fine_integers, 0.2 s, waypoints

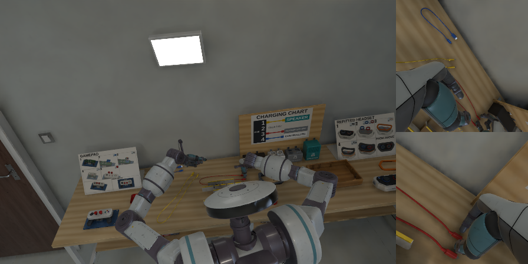R 843 -312 821, 1 1 -100, 98 -19 1, 9, tips 21 37 154, 23 79 155, 9 55 93. L 849 -23 1036, 2 -92 -40, -54 -35 77, 19, tips 21 -31 153, 23 -85 155, 9 -54 93. Base. Camera -444 216 2186, 81 -15 -57, -26 -96 -12
84294,-31232,82111,-24238,-19980,-141,897,2132,3733,15354,2343,7876,15469,854,5465,9301,84893,-2285,103580,19241,-5479,3899,1858,2130,-3071,15311,2258,-8508,15464,863,-5430,9280,0,0,0

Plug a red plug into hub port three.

84339,-31262,82086,-24244,-20026,-218,279,2152,4234,15315,2393,7526,15469,852,5460,9305,84948,-2295,103528,19348,-5535,3839,1898,2135,-3075,15310,2260,-8563,15471,858,-5427,9347,3,0,0
